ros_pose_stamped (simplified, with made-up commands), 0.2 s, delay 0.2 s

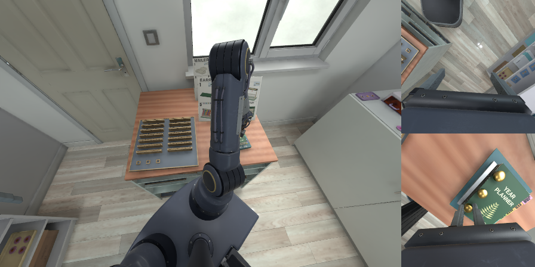R 173 -486 71, 0 1 -100, 23 -97 0, 20. L 471 358 301, 0 0 -100, 0 100 0, 110. Base. Head -46 56. Camera 22 -52 757, 39 -40 -83, -72 -69 0
right_pose: {position: {x: 0.1731, y: -0.4863, z: 0.0707}, orientation: {x: -0.993, y: -0.118, z: -0.001, w: 0.003}}
right_gripper: {position: 0.0197}
left_pose: {position: {x: 0.4710, y: 0.3576, z: 0.3008}, orientation: {x: 0.000, y: -1.000, z: 0.000, w: 0.001}}
left_gripper: {position: 0.1100}
base: {forward: 0.0000, left: 0.0000, turn_left: 0.000}
head: {pan: -0.803, tilt: 0.975}

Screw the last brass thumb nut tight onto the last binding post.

right_pose: {position: {x: 0.1730, y: -0.4868, z: 0.0702}, orientation: {x: -0.945, y: 0.326, z: 0.000, w: 0.001}}
right_gripper: {position: 0.0154}
left_pose: {position: {x: 0.4711, y: 0.3575, z: 0.3008}, orientation: {x: 0.000, y: -1.000, z: 0.000, w: 0.000}}
base: {forward: 0.0002, left: 0.0000, turn_left: 0.000}
head: {pan: -0.802, tilt: 0.975}
